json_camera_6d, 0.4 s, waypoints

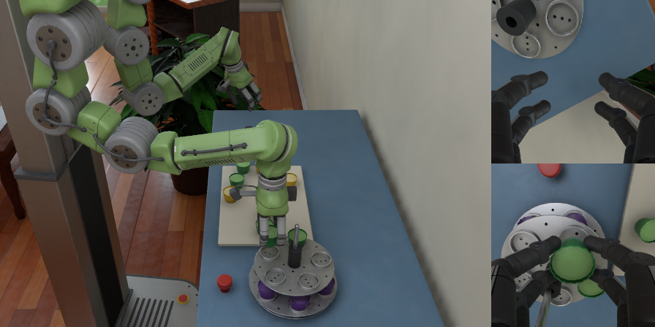R 56 163 1123, 0 82 57, -5 -57 82, 22, tips 19 -20 145, 18 19 146, -18 18 146, -18 -19 145. L 1 -217 1704, 24 63 74, -71 -40 57, 54, tips 19 35 147, 18 -35 147, -18 -34 147, -18 34 147. Base. Camera 919, 0 -82 -58
{"right": {"position": [0.056, 0.163, 1.123], "rotation": [-0.999, 0.032, -0.043, -0.054, -0.574, 0.817], "gripper": 0.022, "thumb": [0.019, -0.020, 0.145], "index": [0.018, 0.019, 0.146], "middle": [-0.018, 0.018, 0.146], "ring": [-0.018, -0.019, 0.145]}, "left": {"position": [0.001, -0.217, 1.704], "rotation": [-0.656, 0.668, -0.350, -0.715, -0.403, 0.572], "gripper": 0.054, "thumb": [0.019, 0.035, 0.147], "index": [0.018, -0.035, 0.147], "middle": [-0.018, -0.034, 0.147], "ring": [-0.018, 0.034, 0.147]}, "base": [0.000, 0.000, 0.000]}

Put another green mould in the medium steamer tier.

{"right": {"position": [0.056, 0.187, 1.140], "rotation": [-0.999, 0.032, -0.042, -0.053, -0.574, 0.817], "gripper": 0.008, "thumb": [0.018, -0.013, 0.143], "index": [0.018, 0.010, 0.143], "middle": [-0.018, 0.009, 0.143], "ring": [-0.018, -0.010, 0.142]}, "left": {"position": [0.001, -0.217, 1.704], "rotation": [-0.657, 0.668, -0.351, -0.715, -0.402, 0.572], "gripper": 0.053, "thumb": [0.019, 0.034, 0.147], "index": [0.018, -0.036, 0.147], "middle": [-0.018, -0.034, 0.147], "ring": [-0.018, 0.034, 0.146]}, "base": [0.000, 0.000, 0.000]}
